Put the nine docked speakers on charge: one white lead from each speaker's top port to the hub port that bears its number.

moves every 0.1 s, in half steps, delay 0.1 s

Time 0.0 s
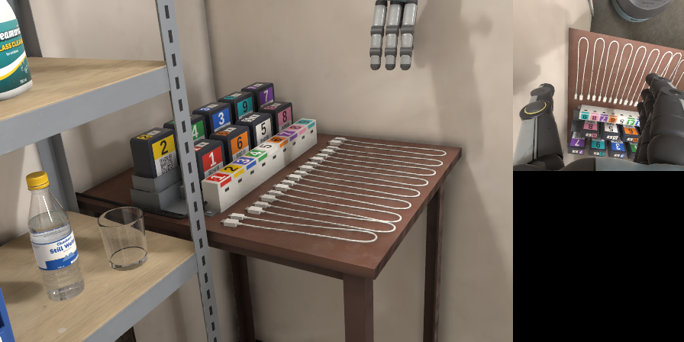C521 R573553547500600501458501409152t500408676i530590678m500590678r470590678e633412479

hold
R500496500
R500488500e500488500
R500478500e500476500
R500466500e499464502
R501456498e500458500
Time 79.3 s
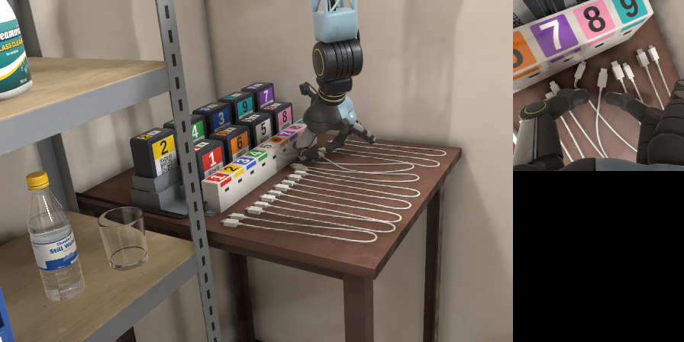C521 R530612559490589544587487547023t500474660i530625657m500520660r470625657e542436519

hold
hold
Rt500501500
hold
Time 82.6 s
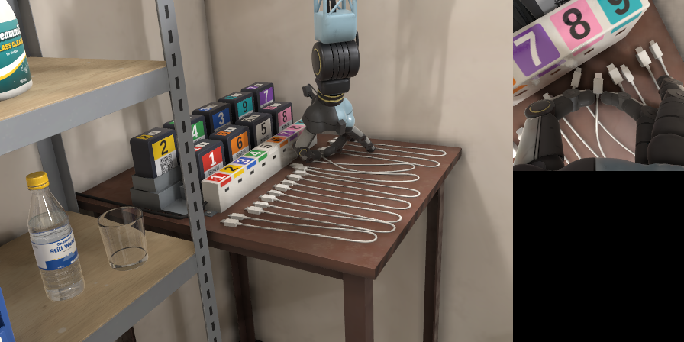C521 R530615562490591540592493540008t500482658i530604672m500514661r470619662e546438522

R501490498
R501476498497498501500
R499462502496496500500r500492506
R500458504488490496500t500515491i500498500m500477486r500492505
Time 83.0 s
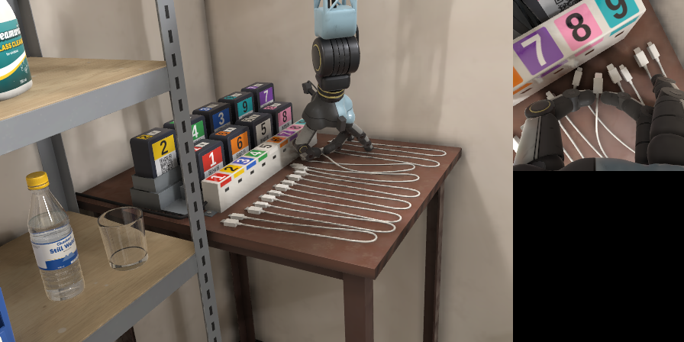C521 R530611562490592538591493541008t500482659i530598675m500513661r470612667e547433522

R501466507480482495500t500511494i500497501m500483490r500492505
R497472510474476489500t500510495m500485492r500492505
R497476510473472487500t500511493i500496501m500482489r500492505
R494474508474472485500t500513492i500498501m500480487r500493504
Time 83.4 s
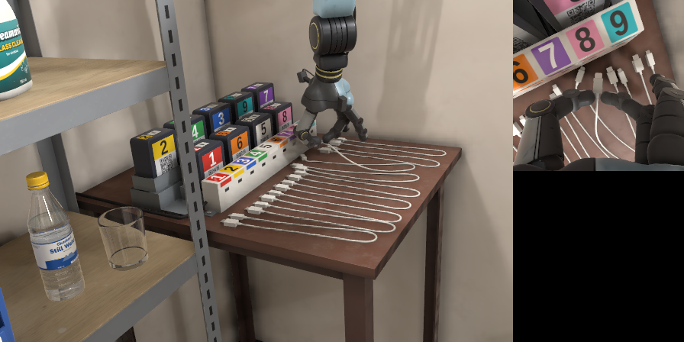C521 R530606563491596525585494553008t500482659i530596676m500513661r470604672e550428522

R496476507477472484500i500498501m500481488r500496502
R495476511479470483500m500480487
R492476512483470480500t500515491i500500499m500478485r500499500
R488478510485470477500t500513492m500480487r500499500e461508471
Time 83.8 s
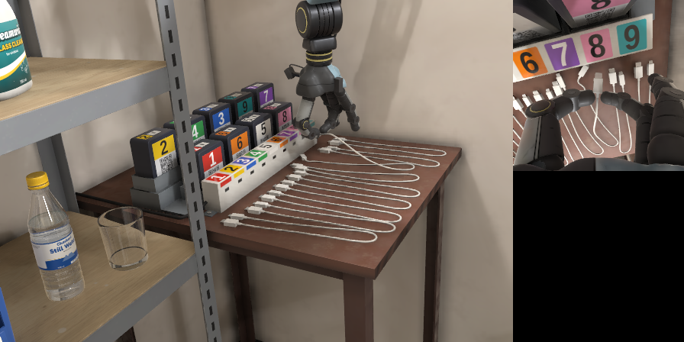C521 R529600564500600508570495571008t500482659i530593677m500513661r470598675e546425518

R484482510487470476500t500515491i500501499m500478486r500498500e453516465
R482486513489474477500t500516490m500475484r500497501e452526467
R479492516494480481500t500514491m500477485r500497501e456530471
R477494515496488489500t500511493i500498501m500482489r500496502e475520483
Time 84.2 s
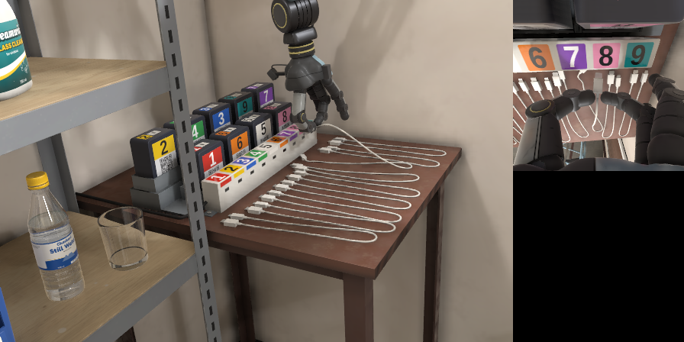C521 R526597567514599501555491583008t500482659i530594676m500513661r470595676e537429512

R478492513500494500500t500509495m500486492e496504498
R482488513503498508500i500499501r500499501
R483490512504498513500i500501500
R487494509504500515500r500501499
